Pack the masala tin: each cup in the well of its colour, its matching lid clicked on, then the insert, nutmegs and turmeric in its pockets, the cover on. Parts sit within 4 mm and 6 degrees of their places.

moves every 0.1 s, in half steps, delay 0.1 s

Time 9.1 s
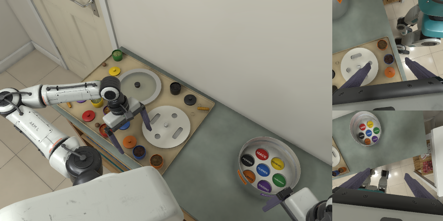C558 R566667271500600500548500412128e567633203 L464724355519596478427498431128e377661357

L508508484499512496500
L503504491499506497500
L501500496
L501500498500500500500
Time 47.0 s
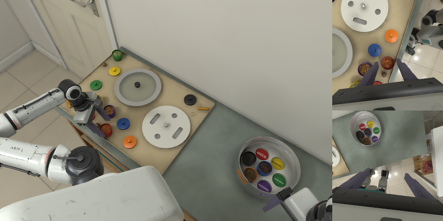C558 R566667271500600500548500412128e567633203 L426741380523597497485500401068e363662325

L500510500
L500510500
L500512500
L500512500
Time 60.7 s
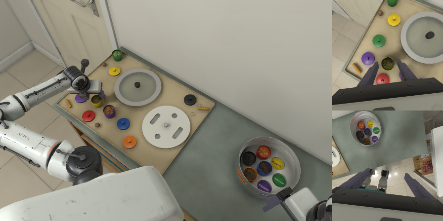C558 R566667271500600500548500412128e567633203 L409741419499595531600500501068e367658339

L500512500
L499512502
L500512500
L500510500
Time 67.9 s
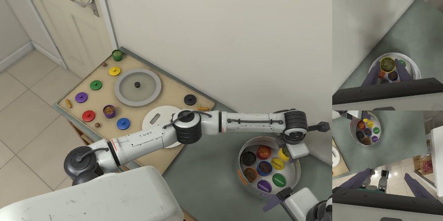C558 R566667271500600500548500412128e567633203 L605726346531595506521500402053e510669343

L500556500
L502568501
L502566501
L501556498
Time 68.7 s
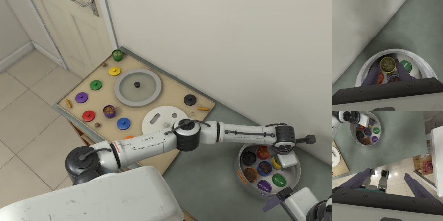C558 R566667271500600500548500412128e567633203 L605745346531595506521500402053e509680342

L500510500
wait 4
L500500500500500500514
L500500500500500500506
hold
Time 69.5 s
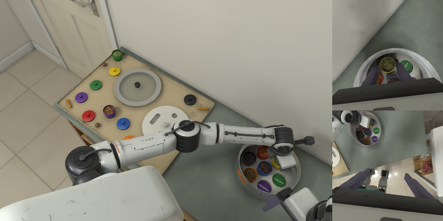C558 R566667271500600500548500412128e567633203 L605747346531595506521500402057e509680342

hold
hold
hold
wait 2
L500480500
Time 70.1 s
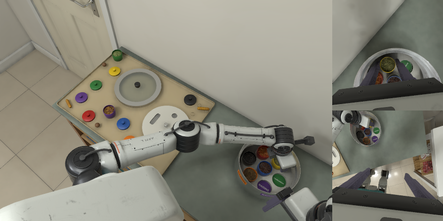C558 R566667271500600500548500412128e567633203 L605747346531595506521500402059e509680342

L499456502
L494430506e496466522
L482416515500498500509e485458541
L454430539501490498500e462480576
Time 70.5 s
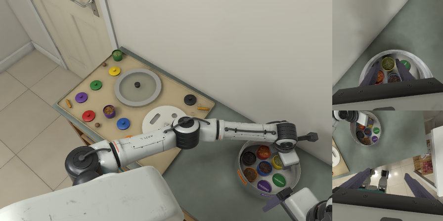C558 R566667270500600500548500412128e567633203 L604733347531595507521500402059e508674347

L429458561501482498500e437502596
L413486575499478497500e423510600
L411500576499478497500e417514589
L408506577501478498500e414512577
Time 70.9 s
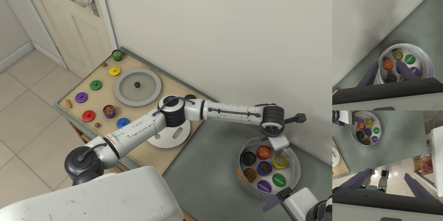C558 R566667271500600500548500412128e567633203 L586727362533594512536500407068e491675368

L408508577501478498500
L408508577500478500500
L407506579500478500500
L407506579501480498500
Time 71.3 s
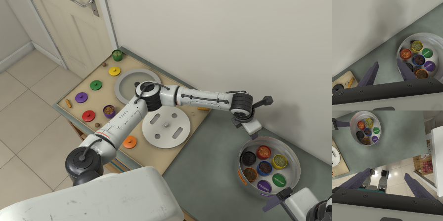C558 R566667271500600500548500412128e567633203 L566728378532593518550500414068e472678381

L408506577501480498500
L410506578503478499500e411494527
L411506576503478499500
L409504575503478499500
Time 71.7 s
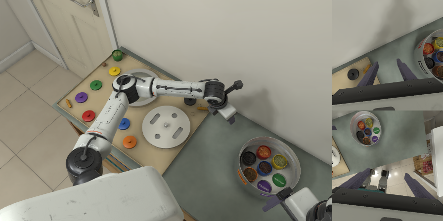C558 R566667271500600500548500412128e567633203 L546729395531592525564500423068e451677387

L408504577501478498500
L408506577501480498500
L409506575503480499500
L409504575504478499500
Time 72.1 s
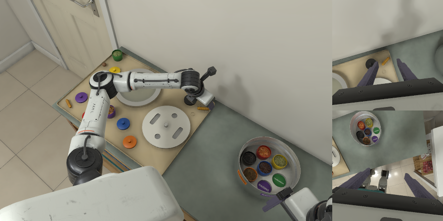C558 R566667271500600500548500412128e567633203 L525730412528591531575499434068e432676388

L408504577503478499500
L408504577503478499500
L408504577503478499500
L409504575503480499500
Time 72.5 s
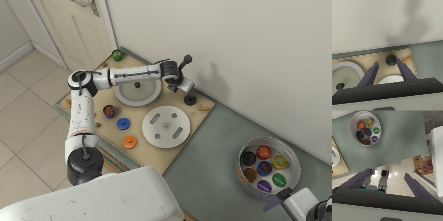C558 R566667271500600500548500412128e567633203 L507731427524590536584500446068e416672385

L409504575503480499500
L407504575504478499500
L406504577504478499500
L406504577504478499500
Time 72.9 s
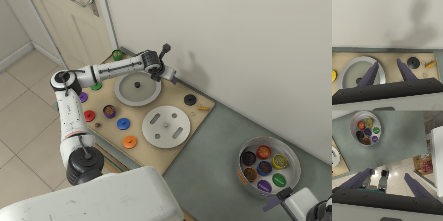C558 R566667271500600500548500412128e567633203 L487732443518589542592500460068e406668381

L407506575503478499500
L409506575503478499500
L408504577504478499500
L407504575504478499500
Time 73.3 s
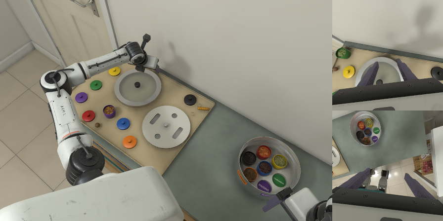C558 R566667271500600500548500412128e567633203 L463733462511588547597500478068e402665379

L407502575504478499500
L407504575504476499500
L407506575506474502500
L410508572506472502500
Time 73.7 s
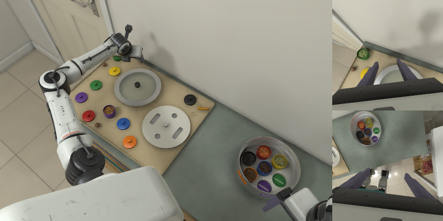C558 R566667271500600500548500412128e567633203 L445734476504586550600499493068e403666380

L416510567506474500500
L428510557504482499500
L445512546
L465514532
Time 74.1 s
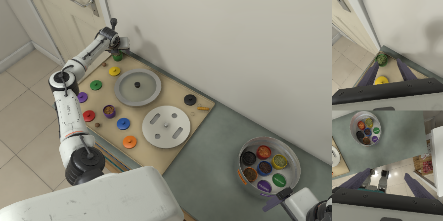C558 R566667271500600500548500412128e567633203 L426737491496585552600499509068e410671383

L481512518
L492506510
hold
hold
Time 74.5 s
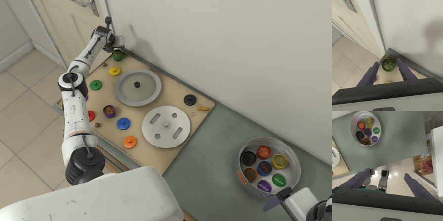C558 R566667271500600500548500412128e567633203 L423738493496585553600500509068e414673384

hold
hold
L500504500
L500508500
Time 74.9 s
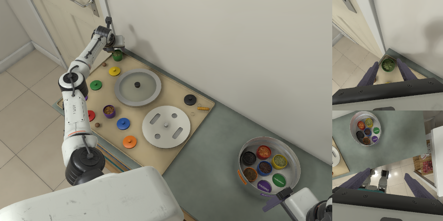C558 R566667271500600500548500412128e567633203 L423738493496585553600500509068e414673384

L501512503
L501512503
L502510501
L500510500
